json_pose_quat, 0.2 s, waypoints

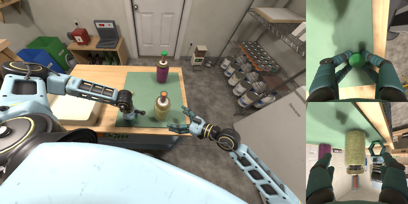R 363 -20 937, 30 84 -45, -94 34 0, 112, tips 19 -66 131, 19 66 131, -19 66 131, -19 -66 131. L 311 236 828, 0 0 -100, -98 -18 0, 20, tips 19 17 131, 19 -18 131, -19 -19 131, -19 20 131. Base. Head 21 57. Camera 117 25 1429, 50 19 -84, 35 -94 0
{"right": {"position": [0.363, -0.020, 0.937], "rotation": [0.429, -0.491, 0.696, 0.301], "gripper": 0.112, "thumb": [0.019, -0.066, 0.131], "index": [0.019, 0.066, 0.131], "middle": [-0.019, 0.066, 0.131], "ring": [-0.019, -0.066, 0.131]}, "left": {"position": [0.311, 0.236, 0.828], "rotation": [0.001, 0.767, -0.641, -0.001], "gripper": 0.020, "thumb": [0.019, 0.017, 0.131], "index": [0.019, -0.018, 0.131], "middle": [-0.019, -0.019, 0.131], "ring": [-0.019, 0.020, 0.131]}, "base": [0.000, 0.000, 0.000], "head": [0.359, 1.001]}

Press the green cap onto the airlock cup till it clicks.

{"right": {"index": [0.019, 0.067, 0.131], "middle": [-0.019, 0.067, 0.131], "ring": [-0.019, -0.065, 0.131]}, "left": {"gripper": 0.003, "thumb": [0.019, 0.010, 0.129], "index": [0.019, -0.008, 0.127], "middle": [-0.019, -0.007, 0.127], "ring": [-0.019, 0.009, 0.127]}}
